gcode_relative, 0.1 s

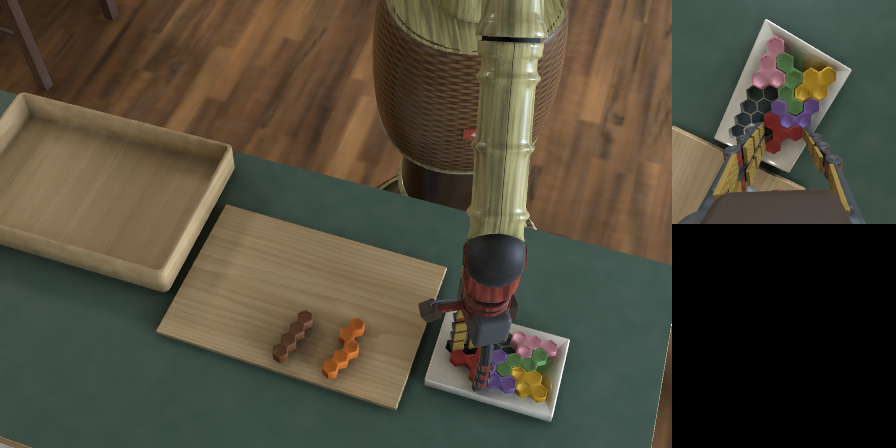R 709 -85 43, 0 0 -100, 99 15 0, 62. Camera 1428 -314 1350, -61 2 -80, 5 100 -1

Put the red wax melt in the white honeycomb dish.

G91 G1 X0.0 Y0.0 Z0.0 A0.0 B0.0 C0.0 S73.4
